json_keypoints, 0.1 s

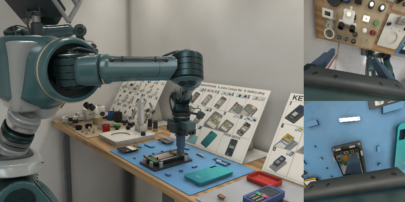R 465 -216 40, 0 0 -100, -1 -100 0, 0. L 364 430 296, 0 0 -100, 0 -100 0, 110. Base. Camera -278 -1026 415, 59 79 -17, 80 -60 1
{"right": {"points": [464.8, -215.6, 159.9, 464.7, -206.0, 39.9, 464.6, -226.0, 40.0]}, "left": {"points": [363.8, 430.4, 416.1, 364.1, 365.3, 296.2, 363.9, 495.3, 296.1]}, "base": [0.0, 0.0, 0.000]}

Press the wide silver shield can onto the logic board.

{"right": {"points": [465.3, -215.8, 143.9, 464.8, -206.0, 23.9, 464.6, -226.0, 24.0]}, "left": {"points": [365.4, 430.0, 415.4, 365.5, 364.9, 295.4, 365.3, 494.9, 295.4]}, "base": [0.1, 0.1, 0.000]}
